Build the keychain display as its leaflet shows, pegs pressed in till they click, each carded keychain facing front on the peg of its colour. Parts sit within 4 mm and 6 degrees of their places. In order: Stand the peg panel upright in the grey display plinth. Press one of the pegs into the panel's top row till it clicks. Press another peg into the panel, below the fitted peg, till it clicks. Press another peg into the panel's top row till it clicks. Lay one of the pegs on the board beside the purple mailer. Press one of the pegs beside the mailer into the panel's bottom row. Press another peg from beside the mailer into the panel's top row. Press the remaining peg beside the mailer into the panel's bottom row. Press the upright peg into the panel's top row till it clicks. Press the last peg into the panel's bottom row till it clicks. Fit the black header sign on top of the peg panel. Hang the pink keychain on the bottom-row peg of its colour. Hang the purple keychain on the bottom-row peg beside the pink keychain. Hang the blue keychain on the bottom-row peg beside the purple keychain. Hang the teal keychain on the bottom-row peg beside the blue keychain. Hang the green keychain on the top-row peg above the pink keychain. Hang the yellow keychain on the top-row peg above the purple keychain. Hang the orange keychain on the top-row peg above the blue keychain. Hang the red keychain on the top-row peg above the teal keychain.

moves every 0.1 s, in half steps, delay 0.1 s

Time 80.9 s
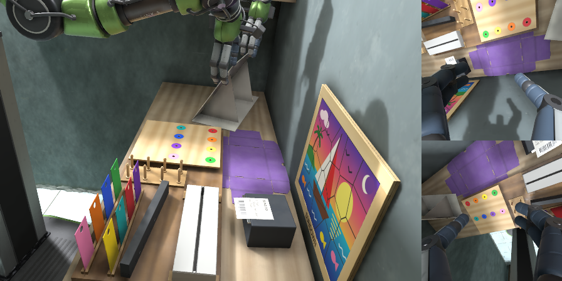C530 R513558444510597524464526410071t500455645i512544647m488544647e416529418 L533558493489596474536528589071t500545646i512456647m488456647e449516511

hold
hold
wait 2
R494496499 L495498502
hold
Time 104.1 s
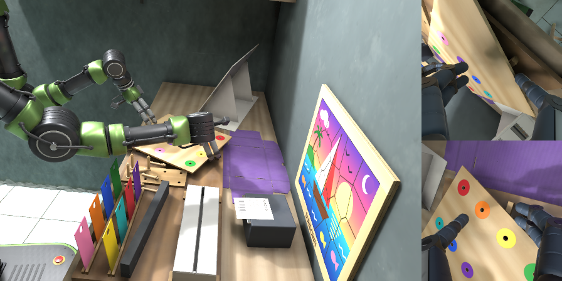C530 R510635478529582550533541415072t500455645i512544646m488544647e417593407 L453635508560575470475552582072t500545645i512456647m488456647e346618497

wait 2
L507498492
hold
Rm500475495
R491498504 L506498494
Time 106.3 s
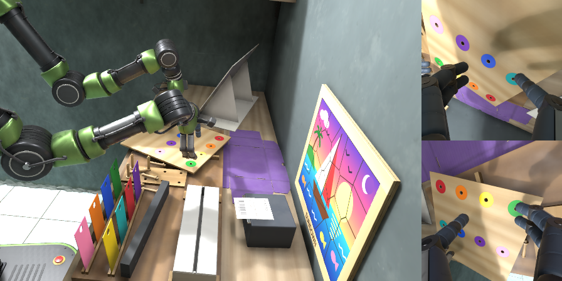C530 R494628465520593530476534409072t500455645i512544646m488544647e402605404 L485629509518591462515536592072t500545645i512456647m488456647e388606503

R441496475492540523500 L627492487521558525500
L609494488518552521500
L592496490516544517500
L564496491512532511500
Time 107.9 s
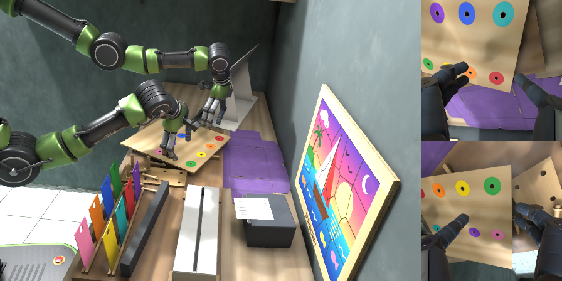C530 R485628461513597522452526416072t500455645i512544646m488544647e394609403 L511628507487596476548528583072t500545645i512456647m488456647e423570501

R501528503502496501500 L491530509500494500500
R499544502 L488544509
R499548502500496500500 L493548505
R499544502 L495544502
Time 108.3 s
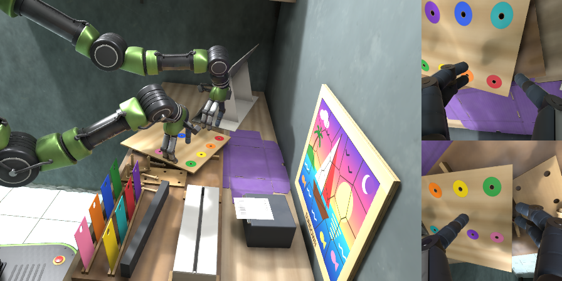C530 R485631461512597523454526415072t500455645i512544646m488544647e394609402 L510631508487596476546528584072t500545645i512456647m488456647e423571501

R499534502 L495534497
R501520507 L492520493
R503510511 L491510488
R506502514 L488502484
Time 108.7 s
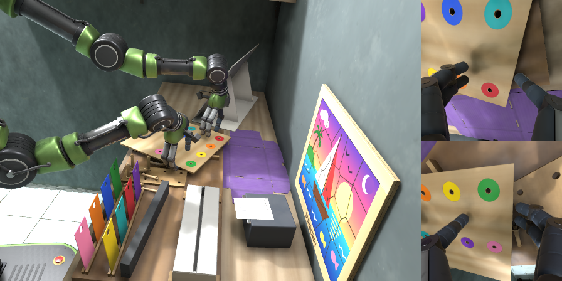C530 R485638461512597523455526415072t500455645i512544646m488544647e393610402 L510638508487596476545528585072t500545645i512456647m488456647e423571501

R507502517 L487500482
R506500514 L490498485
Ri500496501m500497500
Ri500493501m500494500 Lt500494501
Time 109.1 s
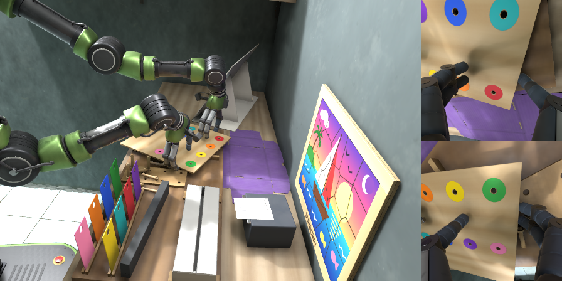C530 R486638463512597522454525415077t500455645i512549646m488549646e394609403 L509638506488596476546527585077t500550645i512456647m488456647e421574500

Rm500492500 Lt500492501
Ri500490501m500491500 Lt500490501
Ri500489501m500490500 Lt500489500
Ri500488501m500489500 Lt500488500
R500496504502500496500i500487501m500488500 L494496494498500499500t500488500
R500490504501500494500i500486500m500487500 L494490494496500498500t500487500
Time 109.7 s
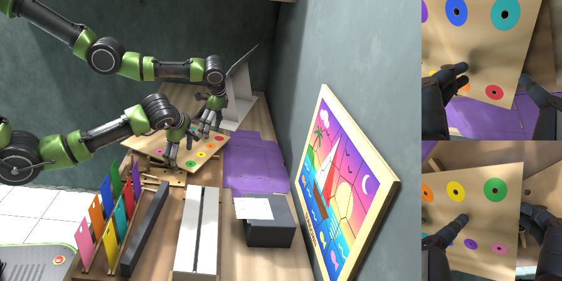C530 R486638464512597522454525415077t500455645i512549646m488549646e394609403 L509638506488596476546527585077t500550645i512456647m488456647e421574500

R507482508499492490500i500485500m500486500 L490480501495494493500t500486500
R517472511498484487500i500485500m500486500 L486472509492484489500t500485500
R526466514497474485500i500485500m500486500 L479468518491474486500t500484500
R535464515497466485500i500485499m500486499 L476470523491466486500t500483500
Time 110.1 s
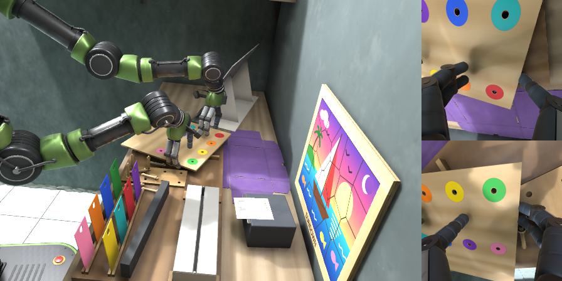C530 R488636464515597520459525412075t500455645i512547647m488547647e395609404 L508635507493596474543526586077t500550645i512456647m488456647e419578501

R542464518497462485500i500484499m500485499 L473472524493462487500t500482500
R546466520499458486500 L474474522493460487500t500481499
R545470522500458487500i500484499m500485499 L475476521494460490500t500481499
R544472524502460488500 L476478519496462491500t500480499
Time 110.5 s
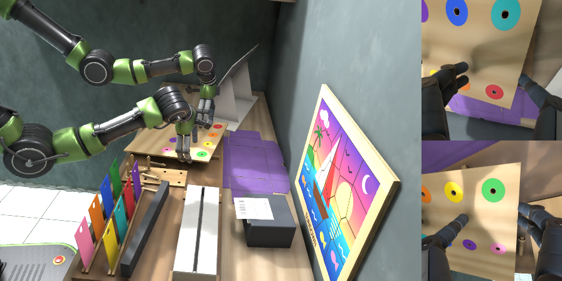C530 R494632466518596521479524405074t500455645i512546647m488546646e402605406 L506631513507596471526526593076t500550645i512456647m488456647e412585503

R536476522501466489500i500483499m500484499 L478482511496468491500t500479499
R528478520501474489500 L482484504497476494500t500479499
R517482516502482492500i500483499 L488488498496484495500t500479499
Rm500484499 Lt500478498
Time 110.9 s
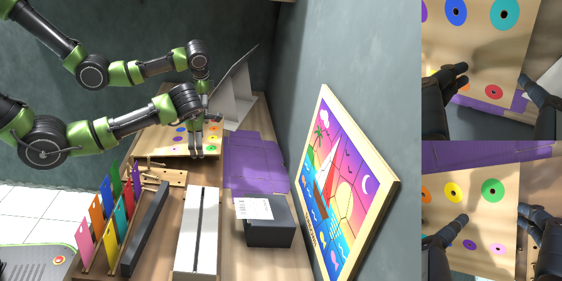C530 R500629468519595523497524403074t500455645i512546647m488546646e409599407 L503628516516595473511526596075t500548645i512456647m488456647e408590504

Rm500483499 Lt500478498
Ri500482499 Lt500477498
R498496508
Rm500482499 Lt500477498
R497494510i500482499 L499496486498502499500
R495488509503498495500 L499490486498502495500t500477498
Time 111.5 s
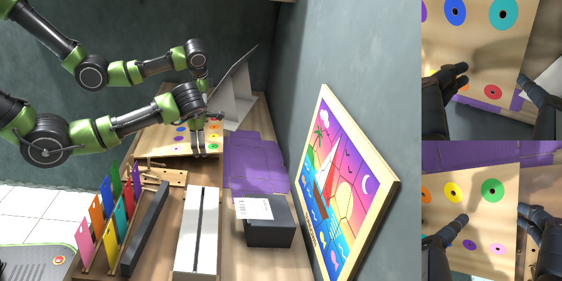C530 R501628468519595524500524403073t500455645i512545647m488545646e411598408 L502628517517595473508526596073t500547645i512456647m488456647e408591505

R495478509503498490500i500482498m500482499 L498482487499502490500
R493466508502498483500i500481498 L496470486497502485500
R495452509502500476500m500482499 L496456486496502478500t500477497
R493440510501500469500m500482499 L496444486496502469500
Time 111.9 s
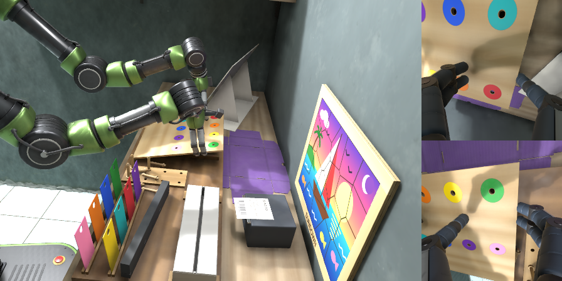C530 R501626468523594524502524403072t500455645i512544646m488545647e410599407 L503625517521594473509525596072t500546646i512456647m488456647e406592505

R494432511502498462500 L496436486496502461500
R492426511502498458500 L496430486496502457500
R493424512501498455500 L497426485495504454500
R492424511501498453500 L497428485495504454500t500479498
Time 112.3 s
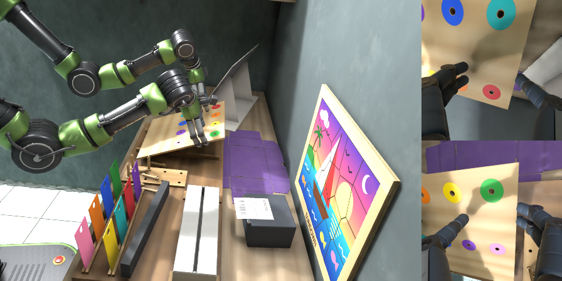C530 R501617467540589523506522403072t500455645i512544646m488544647e405602407 L502616517538588473514524596071t500544645i512456647m488456647e400597505

R494426511501498453500 L497430485495504454500
R494432511501498453500 L497434485495502454500
R494436511501496453500 L497436485496502452500
R494440511502496451500 L498442483496504452500
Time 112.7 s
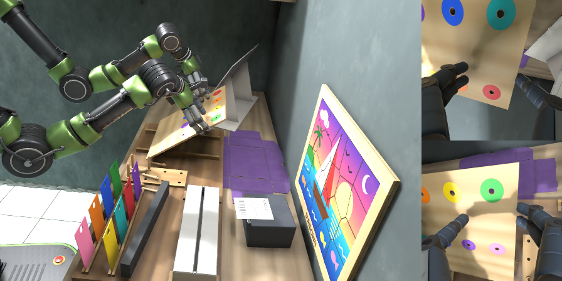C530 R501606468560577522511519402072t500455645i512544646m488544647e399606407 L503605518558576472520520596071t500544645i512456647m488456647e393602505

R494442511502496451500 L498446483496504452500
R494444511502498451500 L500448484496504452500
R494448511501498453500 L500448484496504452500t500479498
R497450510501498453500 L500448484494504452500
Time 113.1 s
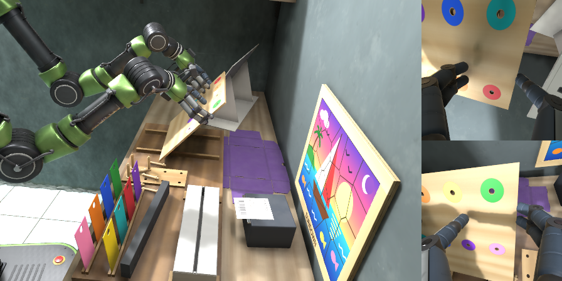C530 R501597468578559521516515402072t500455645i512544646m488544647e393609405 L503597517575560471524516596071t500545645i512456647m488456647e385607504

R497450510501496453500m500482498 L501450485496504452500
R497452510501496453500i500481499 L501452485497504451500t500480499
R497454510501496453500 L502454483497504451500
R499458511500498454500 L502458483496504452500
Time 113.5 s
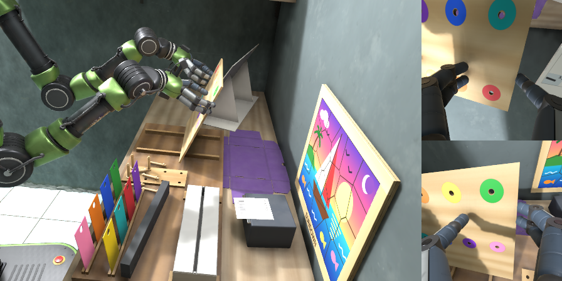C530 R502589468590538521519509402072t500455645i512544646m488544647e388611404 L503589517587539470528510596071t500545645i512456647m488456647e377611503

R499462511500498457500 L501462485497504455500
R499466511500498462500 L501464485497504460500t500478498
R500472509500496466500m500482498 L503470486498504465500
R498476508499496472500 L503474486497504471500
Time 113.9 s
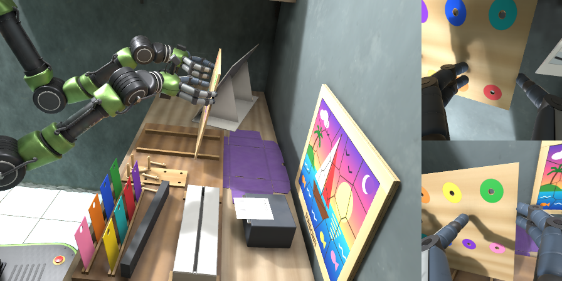C530 R503583468597516520520504402072t500455645i512544647m488544647e384613402 L504583517594517470530504595073t500546646i512456647m488456647e371613502

R498482508499496477500 L503480486499504477500
R497486510500496484500 L501484485499504481500
R497490510499496488500 L501488485499504486500t500477497
Ri500482498
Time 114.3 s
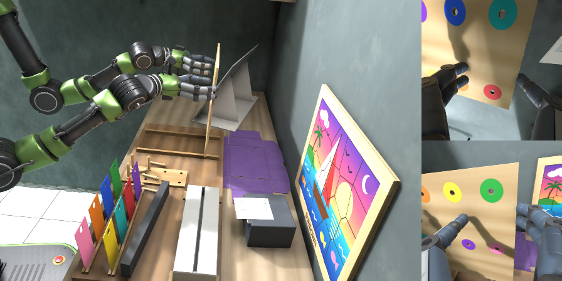C530 R503580467598503521520501402071t500455645i512544647m488544646e382613401 L504580517595504470530501595073t500546646i512456647m488456647e369614502

hold
Ri500482498 Lt500477497
hold
hold
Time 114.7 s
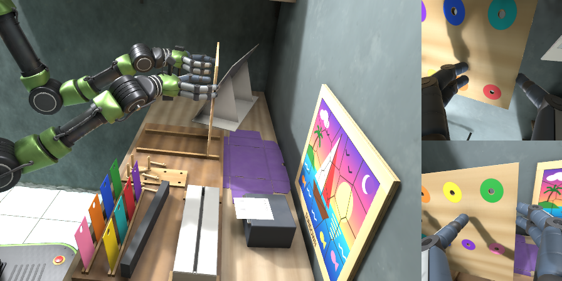C530 R503579467598500521521500402072t500455645i512544647m488544646e382613401 L504579517595501470530500595072t500545646i512456647m488456647e369614502

R495496497 L499494472
R493496480i500483498 L497494455
R490496451 L496494427
R488496425501498498500m500483498 L494494401
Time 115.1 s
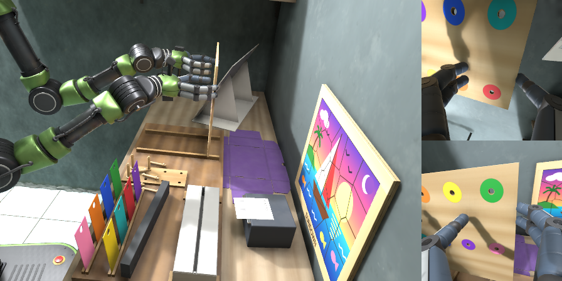C530 R503579466598500521521500402071t500455645i512544647m488544646e382614400 L504579516595501470530500595071t500545645i512456647m488456647e368614501

R487496398 L493492374
R486494379 L490492354
R486494365m500484499 L490492342
R486494361 L491492336500506496500t500479498
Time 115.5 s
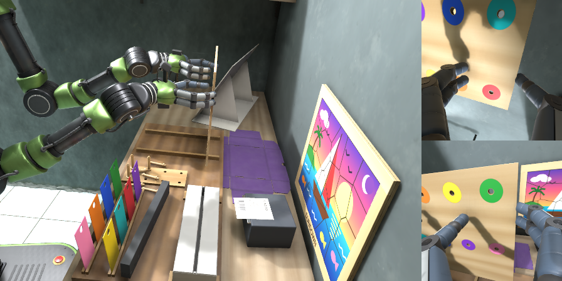C530 R502579451598500520520500402071t500455645i512543647m488543646e377616395 L503579501595501470530500595071t500544645i512456647m488456647e367615498

R489496360 L492494334
R489496360 L492494334t500480498
R491496361 L492494334
R490496358i500484499 L492494334
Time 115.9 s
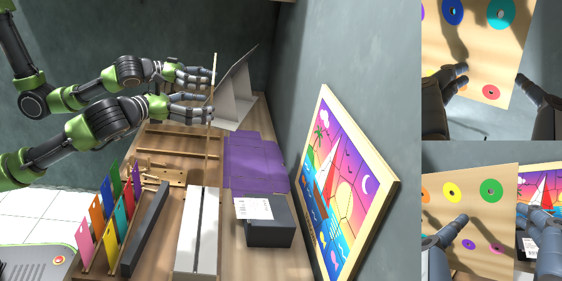C530 R500579427598500520520500402071t500455645i512543646m488543646e372617389 L502579478595500469531500595070t500544645i512456647m488456647e366615492

R490496358 L493494332500504500500
R490496358m500485499 L493494332t500481498
R492496359i500485499 L492494334
R493496362 L491496336
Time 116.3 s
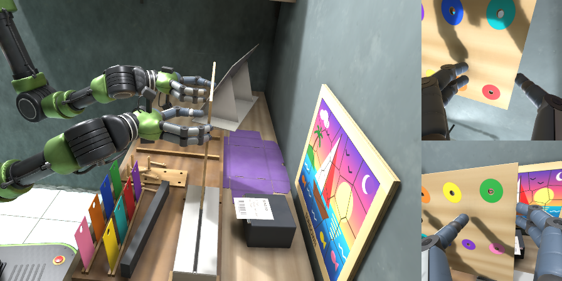C530 R499579404598500520520500402071t500455645i512543647m488543646e371617385 L501578454595500470530500595070t500544645i512456647m488456647e370613485

R492498368 L491496343
R492500380498498499500 L491498352t500482499
R492504398 L492502371
R493506417 L493506391
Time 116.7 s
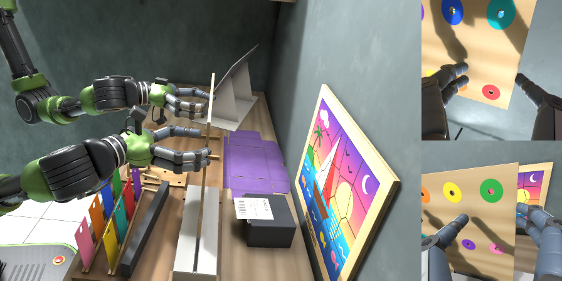C530 R498579381598500520520500402071t500455645i512544647m488544646e374616380 L500579431595500470530500595071t500544645i512456647m488456647e374610475

R494506440 L494506415
R494506460 L493506437
R496502482 L495502459
Rm500486499 Lt500482499
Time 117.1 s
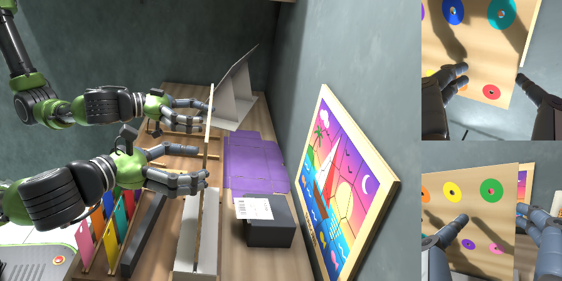C530 R498580368598500520520500402071t500455645i512544647m488543646e376615376 L500580418595500470530500595071t500545646i512456647m488456647e376607469

L496496482
Ri500486498
Lt500482498
hold
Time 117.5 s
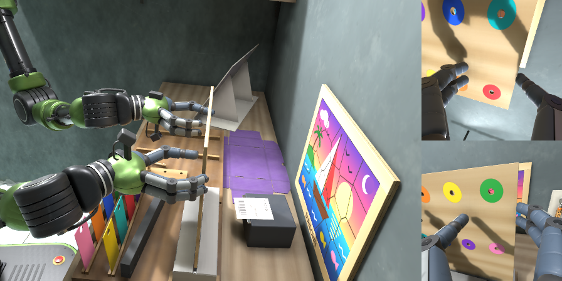C530 R498581366598500520520500402071t500455645i512544647m488544646e377615376 L500581416595500469531500595072t500545646i512456647m488456647e377607468

R498498512i500486499 L497496489
R500498513 L501498489
R500500513 L501500489
R500502513499498502500 L501500489500504500500
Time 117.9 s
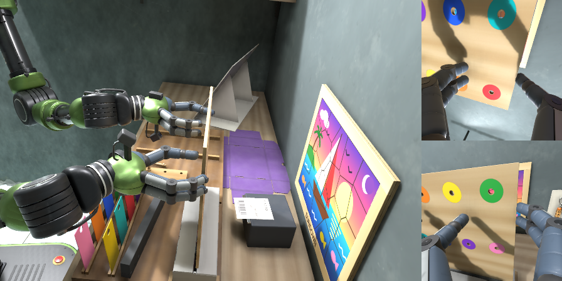C530 R498581366598500520520500402072t500455645i512544646m488544646e377615376 L500581416595500469531500595071t500545646i512456647m488456647e377607468

R500502513 L499500490
R498504512 L497502489
R497504514500496500500i500486500 L497504489t500483498
R497506514m500487500 L497506489
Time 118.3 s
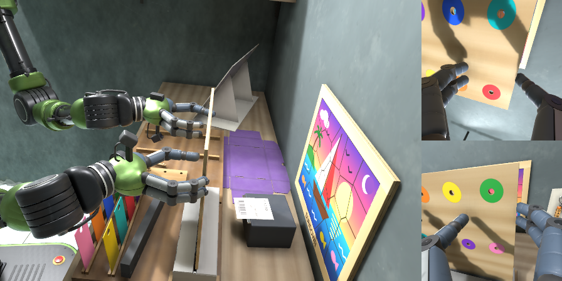C530 R498582366598501519519500402072t500455645i512544646m488544646e377615376 L500582416595500469531500595071t500544646i512456647m488456647e377606468

R498510512 L497510489
R498516512 L497514489
R498522512 L497520489t500484498
R496526512m500485499 L497524489
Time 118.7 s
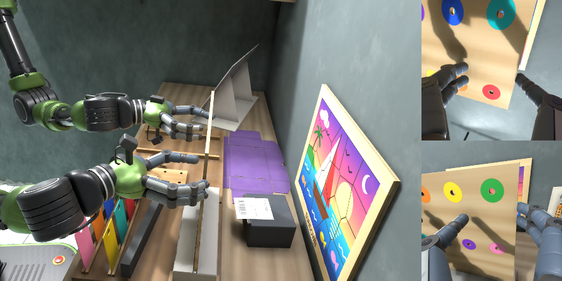C530 R498584366598501519519500402072t500455645i512545647m488545647e376615376 L500584416595500469531500595071t500544645i512456647m488456647e376607468

R498526512 L497524489
R498524512i500485499 L495522488
R497518510 L496518491t500484499
R496510507 L496510495
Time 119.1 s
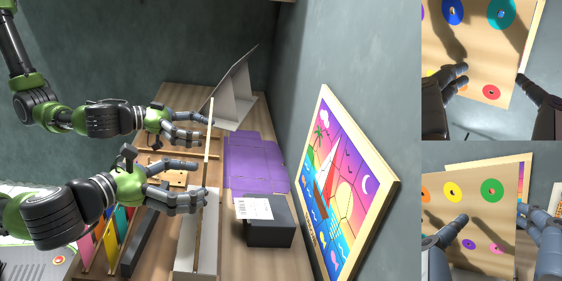C530 R498588366598501519519500402072t500455645i512545647m488544647e375616377 L500588416595500469531500595071t500544645i512456647m488456647e376607469

R497502505 L496502498t500484499
Ri500485499 L497498496500504500500
Rm500487498 Lt500485499
Ri500487499 Lt500486499
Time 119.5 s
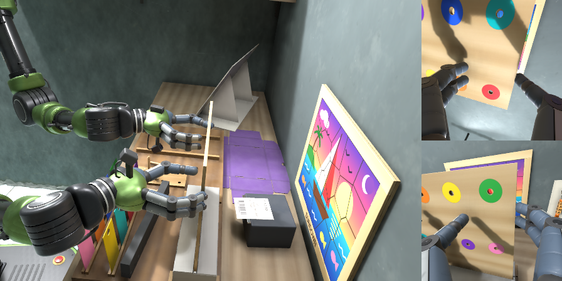C530 R498590365598501520520500402070t500455645i512542647m488542647e374616377 L500590416595500469531500595070t500543645i512456647m488456647e375608469

Ri500488499 Lt500487499
Ri500489499m500489499
R496496507t500504500i500493499m500493500 L497494494t500492500i500504500m500504500
R496498498t500512500i500498500m500498500 L496496503500502500500t500498500i500512500m500512500
R498500487500500500500t500512500i500499500m500499500 L493498512t500499500i500512500m500512500
R500500479t500512500i500499500m500499500 L484498521500500500500t500499500i500512500m500512500
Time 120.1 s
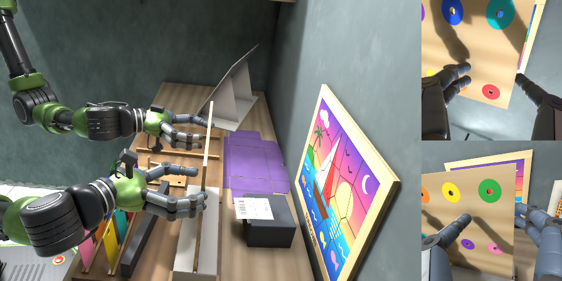C530 R498590365598501520520500402063t500462646i512542647m488542646e375616377 L500590416595501468532500595064t500544646i512463647m488463647e375608470

R503500477500500500500t500512500 L470500530i500512500m500512500
R505504482500488500500t500505499i500494500m500494500 L437502532494498503500t500501500i500512500m500512500
R507508488500474500500t500502500i500497500m500497500 L409508535484498509500i500512500m500512500
R507512492500462500500t500503500i500489500m500489500 L403516536464498521500t500491499i500503499m500503499
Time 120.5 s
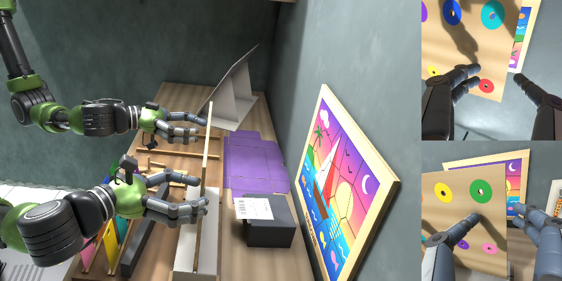C530 R499591362597501523523501403049t500473645i512539647m488539646e376615375 L495590420595501469531501595050t500543645i512477647m488477647e372610473

R508512493498456499500i500488500m500488500 L417526540444496531500t500497500i500503500m500503500
R506512497498456499500i500488500m500488500 L435532540431494540500t500490500i500503500m500503500
R507512499500458500500t500506498i500497499m500497499 L442536539423494545500t500488500
R503508506500470500500t500515495i500490497m500491497 L445536539423494547500t500488500
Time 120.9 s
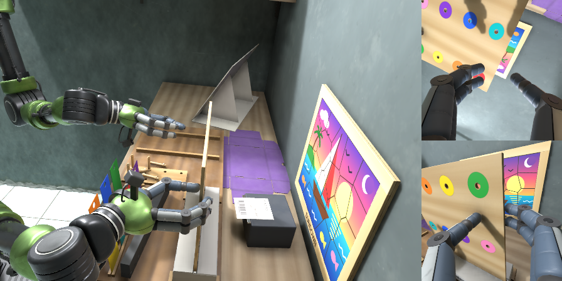C530 R500593361590500544544500410034t500476645i512527647m488527647e386611368 L482595426595508469526534590038t500536645i512481647m488481647e362614479

R498504512500482500500t500523491i500484495m500484495 L444538540422496549500t500488500
R495500513t500497502i500500501m500500501 L443536542422496549500t500491500i500501500m500501500
R494498511t500487504i500502502m500501502 L443536542420494548500t500491497i500508497m500508497
Rt500483505i500502502m500501502 L443536542420494548500t500498500i500499500m500499500
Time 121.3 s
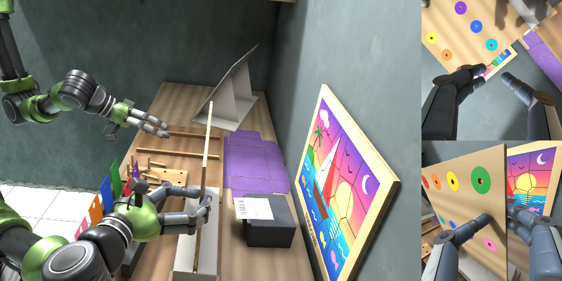C530 R500594362584500554554500416019t500486642i512522646m488523645e391609364 L473601433592519466510573567022t500522645i512483647m488483647e358616484

Rt500491502 L444536540422494549500t500497499i500502499m500502499
Rt500498500 L444538540423496547500t500489497i500507498m500507498
Rt500501500i500499500 L442538539423496547500t500501501i500499501m500499501
L442538539421494546500t500495499i500504499m500504499
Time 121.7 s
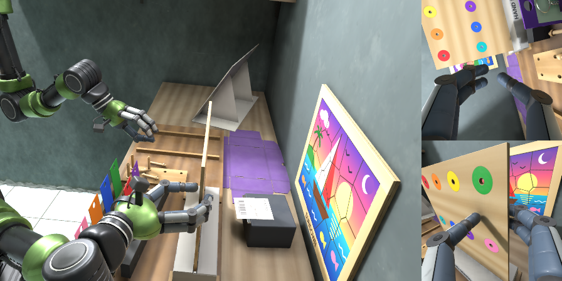C530 R500594363584500554554500416032t500474645i512524647m488523647e391609365 L465607439587527459485594531008t500514643i512489645m488489645e352617490

Rt500501500 L441536541420494548500t500504503i500494502m500494502
L444536540420494548500
L444536540420494548500
L444540540421494546500t500501500
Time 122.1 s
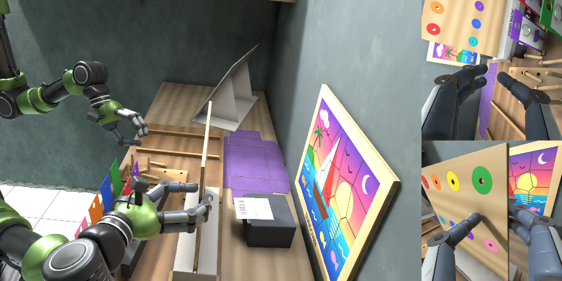C530 R500594363585500553553500415031t500475645i512523647m488523647e391609365 L456614445582529450460591488016t500517646i512485646m488485646e343618496

L446542541421494546500
L449544540421494546500
L454546539419494545500
L459550537419494545500
